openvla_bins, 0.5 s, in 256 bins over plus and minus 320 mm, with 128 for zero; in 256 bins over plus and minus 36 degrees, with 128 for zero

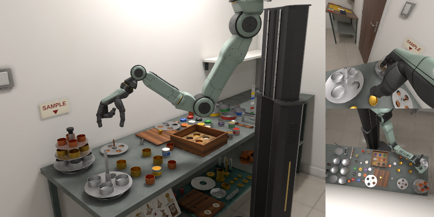R -235 67 1228, 0 100 3, -100 0 1, 51, tips 19 8 149, 19 104 150, 8 52 89, -14 48 79. Camera 657, -4 -96 -28

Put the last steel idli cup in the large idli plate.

135 104 140 117 191 151 115 128 128 128 128 128 128 128 128 128 128 128 128
